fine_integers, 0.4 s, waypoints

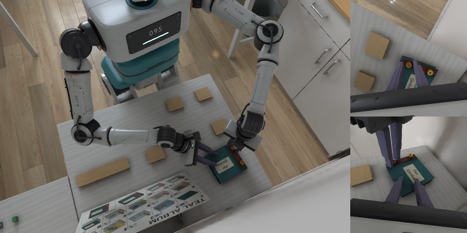R 548 20 38, 49 56 -66, 75 -66 0, 35. L 552 116 41, 0 0 -100, 91 41 0, 28. Base. Camera 681 -284 1024, -34 25 -90, 54 84 3
54845,2001,3821,-23579,-10717,-10619,3469,55237,11614,4095,-17034,-26368,20,2784,0,0,0

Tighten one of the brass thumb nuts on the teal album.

54821,1948,3530,-23646,-10739,-10524,3469,55249,11608,4055,-17048,-26350,29,0,0,0,6
